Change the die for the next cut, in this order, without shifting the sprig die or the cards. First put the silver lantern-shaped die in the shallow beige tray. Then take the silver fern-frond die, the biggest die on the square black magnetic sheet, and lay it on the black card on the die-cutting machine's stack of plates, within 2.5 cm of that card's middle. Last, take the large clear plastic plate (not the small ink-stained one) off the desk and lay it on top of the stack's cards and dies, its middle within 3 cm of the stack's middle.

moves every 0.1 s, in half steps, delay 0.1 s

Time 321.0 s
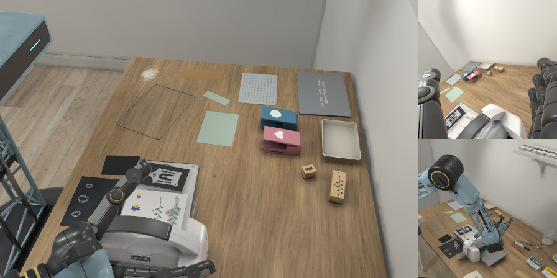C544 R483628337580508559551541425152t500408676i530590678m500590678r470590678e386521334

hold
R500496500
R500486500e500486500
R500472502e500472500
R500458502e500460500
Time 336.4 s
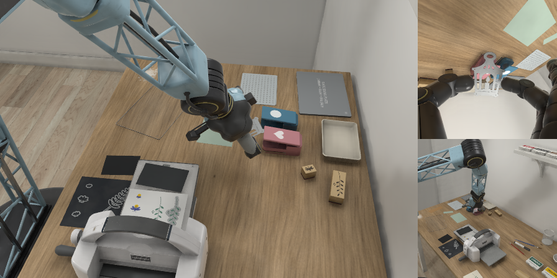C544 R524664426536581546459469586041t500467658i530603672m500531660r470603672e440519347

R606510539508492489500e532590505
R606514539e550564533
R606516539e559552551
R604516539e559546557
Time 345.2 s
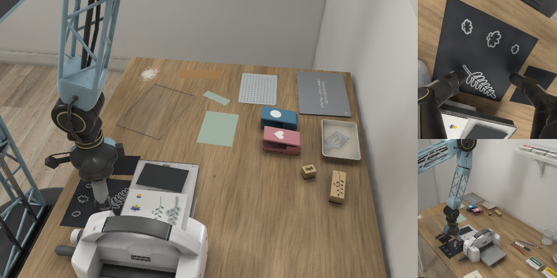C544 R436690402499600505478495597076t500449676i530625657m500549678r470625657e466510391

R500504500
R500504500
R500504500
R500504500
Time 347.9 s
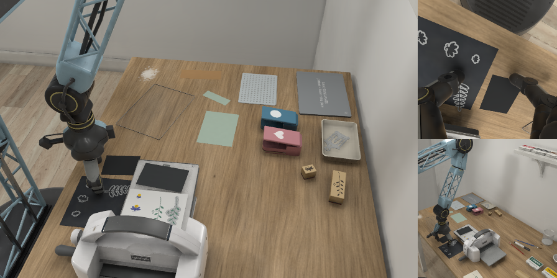C544 R428692418499600505478495597076t500449676i530625657m500549678r470625657e473517407

R500502500
R500498500t500501501
R499492496
R499488492
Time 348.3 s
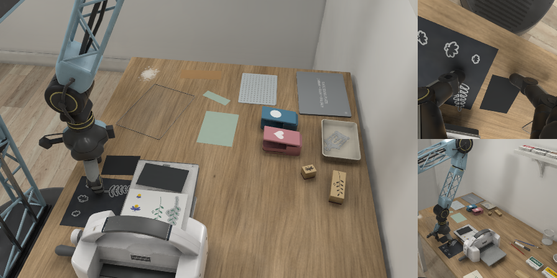C544 R428691417499600505478495597075t500450676i530625657m500549678r470625657e473516407

R506486487500504500500t500499500
R514490484498508500500t500502498m500496497
R523498481496510499500t500505494m500493493
R529506478496510499500t500506492m500492491
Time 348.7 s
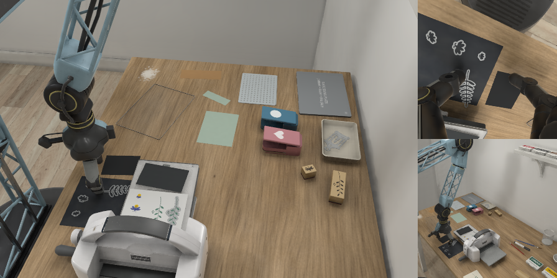C544 R429689414499600504481496598071t500451676i530625657m500546676r470625657e471513405

R532508476496510501500t500508488m500495492
R532508476496510499500t500509486m500495491
R529506478496508499500t500510490m500494492
R527506482496508499500t500507494
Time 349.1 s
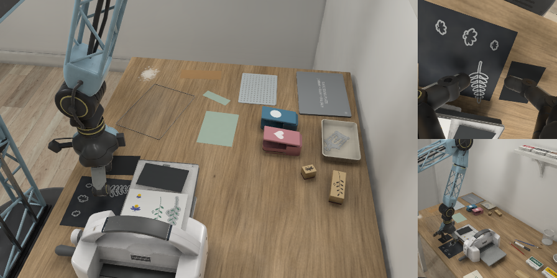C544 R436691410500600502489498599051t500462662i530625657m500536664r470625657e470511404

R516504490m500496498
R507502497m500497499
Rt500496505i500498502m500494498r500498502
Rt500493504i500500501m500498499r500499500
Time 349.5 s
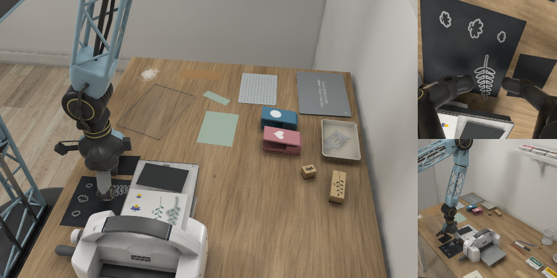C544 R439691408500600500492500600040t500468657i530625657m500531660r470625657e470511404

Rt500498500r500500499
Rt500503498m500501501r500501499
Rt500500499m500501500
R498504500t500501500i500499501m500497499r500498502
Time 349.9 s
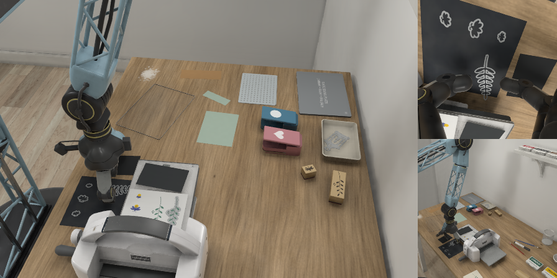C544 R439691408500600500491500600041t500465658i530624658m500530660r470625656e470511404

R498508498500498500500t500500499i500501499m500501500r500500501
R501512496t500503499m500499500
R501510496500498500500t500505498i500498501m500496499r500496504
R498510498502498500500t500501500i500502498m500502501r500501499
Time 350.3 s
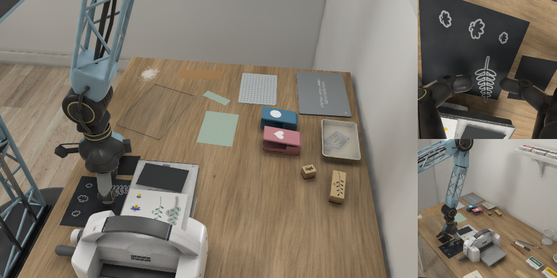C544 R439693407500600500490500600039t500466658i530623659m500529659r470624657e471513404

R498510498502496500500i500504496m500503501r500501499
R500512498i500503497
R500510498i500505496r500504496
R500508498
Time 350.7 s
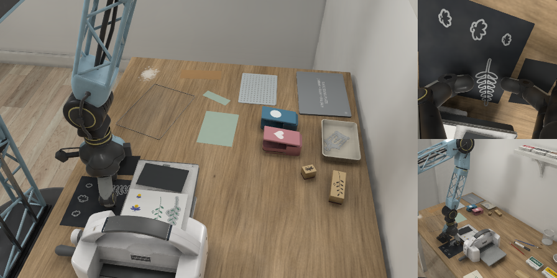C544 R439695407499600501488499599040t500467658i530620661m500531660r470622660e472515402

hold
R500504500
R500504500i500502498
R500504500500498500500
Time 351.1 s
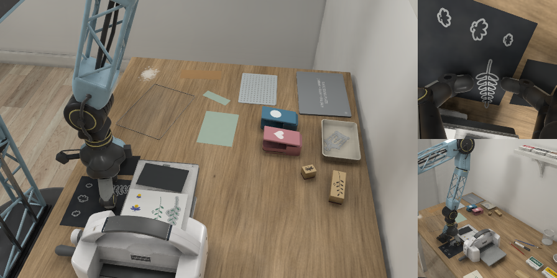C544 R439697407500600501488499599041t500467658i530624658m500531660r470622660e472517402

R498504500
R498504500
R500500500i500503497
hold
hold
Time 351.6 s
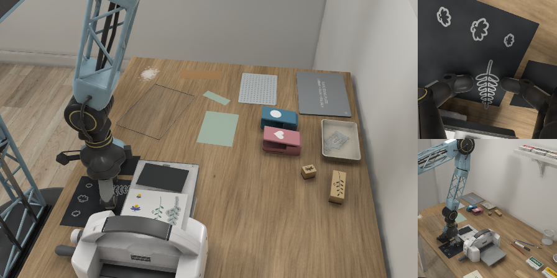C544 R439697406500600501488499599041t500467658i530623659m500531660r470622660e472517402

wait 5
Rt500499500
R498502500
Rt500501500i500502498r500503497
R500502500t500504500m500496500
Rt500505500m500495500
Rt500505500
Rm500495500
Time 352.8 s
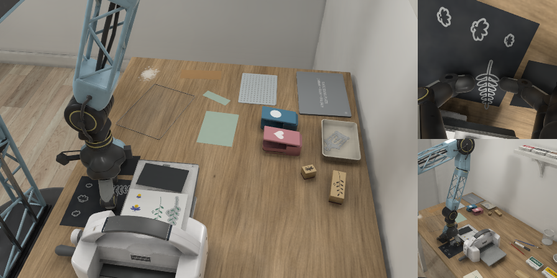C544 R439697406500600501488499599035t500469657i530622660m500527660r470621660e472518402

Rt500503500m500495500
R500504500t500503500m500501500
R500504500t500499500m500498499
Rt500501499i500500499m500496498r500501499
R500502502i500497502r500498502
Ri500496503m500495499r500496503
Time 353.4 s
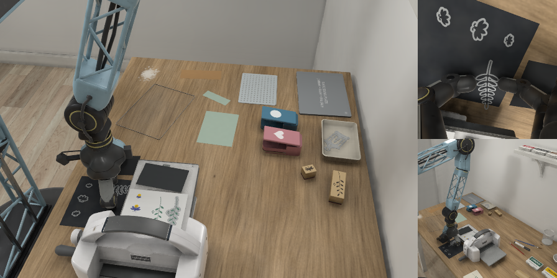C544 R439697406500600501488499599032t500471657i530619662m500526660r470620661e472518402

Ri500498502r500496503
R500502498
R500500500500500500500t500502500i500498501r500494504
R500498500
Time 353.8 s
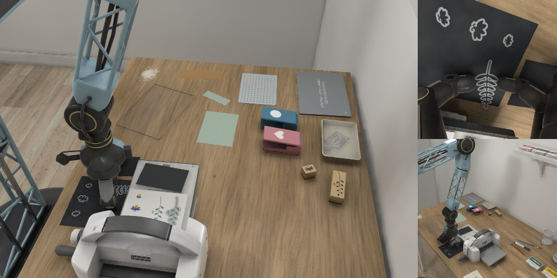C544 R439697407499600502488498599032t500471657i530616665m500525660r470617663e472517401

R500494498m500495498r500493505
R502490498496500497500t500503499r500493505
R502486500
R500488502
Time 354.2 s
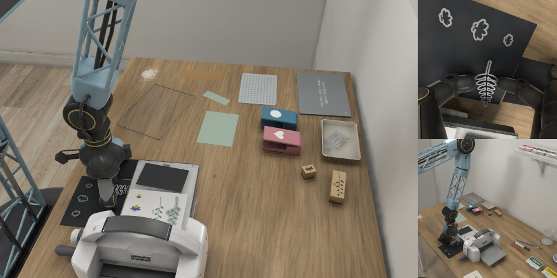C544 R439695406500600501488499599031t500470658i530609669m500525660r470609669e471516401

hold
R500498498
hold
hold
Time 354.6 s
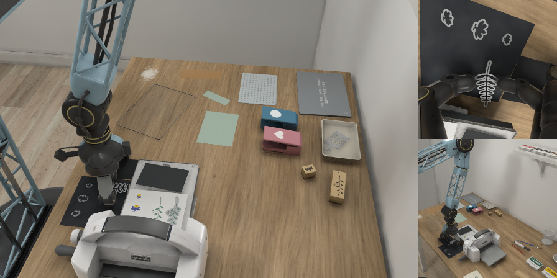C544 R439694406500600501488499599031t500470658i530609670m500525660r470608670e471515403

R493498505
R482494512
R475476517500504500500
R475448519500510500500
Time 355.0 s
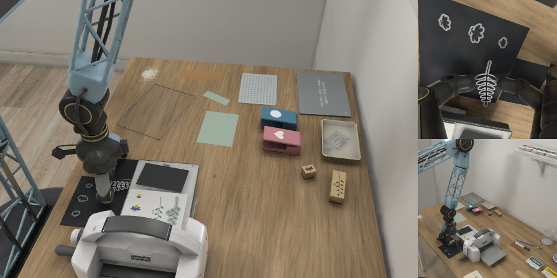C544 R436693408500600501488499599031t500470658i530609670m500525660r470607670e472514404

R490428513500516500500
R514418504500520502500
R547438497500522502500
R577472495500522502500
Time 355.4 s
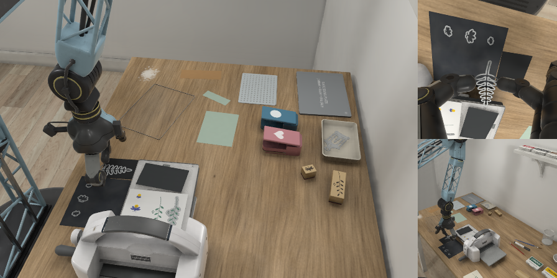C544 R437678410500600500500500600031t500470658i530608670m500525660r470607670e466500406

R596500493500522502500
R604506493500522500500
R596504493500520500500
R584504494500516500500
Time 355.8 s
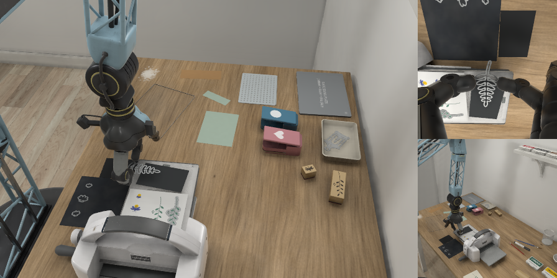C544 R456677409500600500516500599031t500470658i530608670m500525660r470607670e462493407

R563510495500512500500
R539520495500508498500
R516524498
R504524499
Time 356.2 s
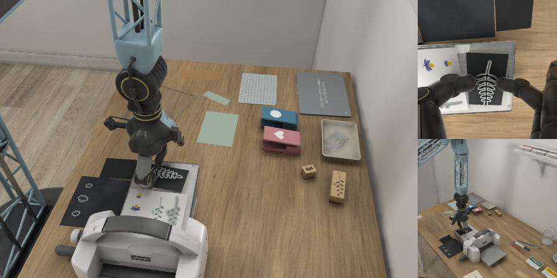C544 R468680408499600501524500597031t500470658i530608670m500525660r470607670e463495408

R502518500
hold
hold
hold
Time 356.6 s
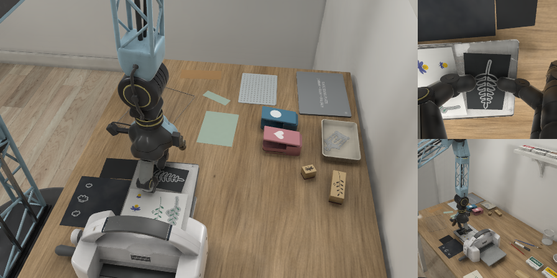C544 R468683408500600501524499597031t500470658i530608670m500525660r470607670e465498407

hold
Rt500501499i500503498m500498499
Rt500499500i500501500m500500501
Rm500501500
Rt500499500
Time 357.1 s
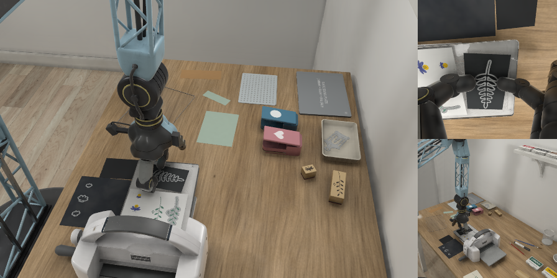C544 R468683408500600501524499597032t500470658i530609670m500525660r470607670e465498407

Rt500497500i500506496m500505500r500506496
Rt500495500i500511492m500507500r500511492
Rt500496500i500511492r500513491
Ri500508494r500510492
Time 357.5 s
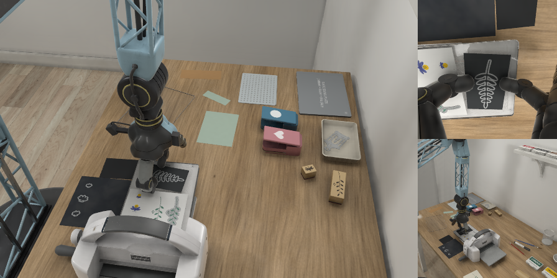C544 R468683408500600501524499597040t500467658i530616664m500530660r470615665e465498407

Ri500505495r500506494
Ri500505496r500504496
hold
Rr500505496
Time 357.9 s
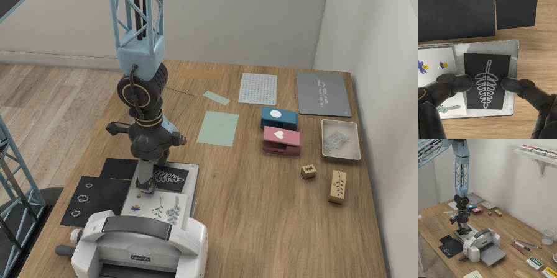C544 R468683408500600501524499597044t500465658i530623658m500532660r470620661e465498407

Ri500501499r500505496
Rr500504496
Rt500501500
R500490500t500499500m500501500r500502498
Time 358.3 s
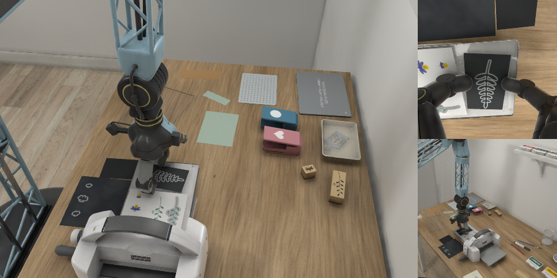C544 R468683408500600501524499597044t500465658i530625657m500532660r470623659e465498407

R500474500t500501500m500499500r500503497
R499458508500506498500t500498501m500503501r500503497
R497446522503514496500t500499501m500499500r500504496
R495452536505522493500t500498501m500503501
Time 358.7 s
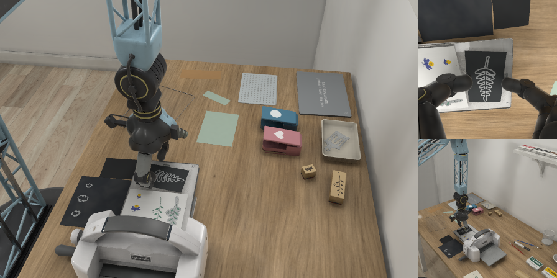C544 R468676409501600501527499596045t500465658i530625657m500533661r470621660e463494408

R494470544508528489500t500496505m500503503r500503497
R491484549508532487500t500496504m500504504e484490467
R493488550508534487500t500495507m500504505
R491488551510534487500t500497503m500503504r500503497
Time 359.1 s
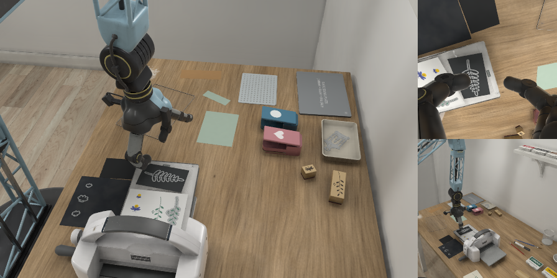C544 R467670419510599504546492588053t500461662i530625657m500537664r470620661e458487405

R491488551510534487500t500495506m500503505
R493488550510532485500t500498502m500502503r500503497
R493488551508532485500t500497504m500502504r500503497
R491488551508532485500t500500501r500503497
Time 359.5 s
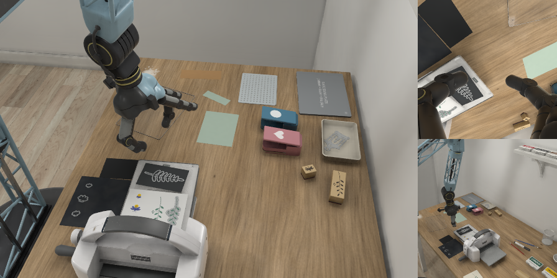C544 R465668429521598507565481574062t500456669i530625657m500541670r470618662e456487400

R493488551510532485500t500498504m500503504r500503497
R493490551510534487500t500500501m500502503r500503497
R493492551508534489500t500498504m500503504r500504496e517532494
R492496553507534493500m500502504
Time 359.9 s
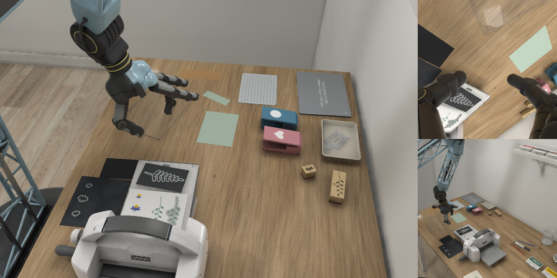C544 R464665440531595506579470554068t500453672i530625657m500544674r470616665e458492396

R492502553506536499500t500497502m500502502r500506495
R495506550506536503500t500498502m500502502
R495512550505534507500t500500501m500500501
R495516548505532511500t500498501m500503501r500505496
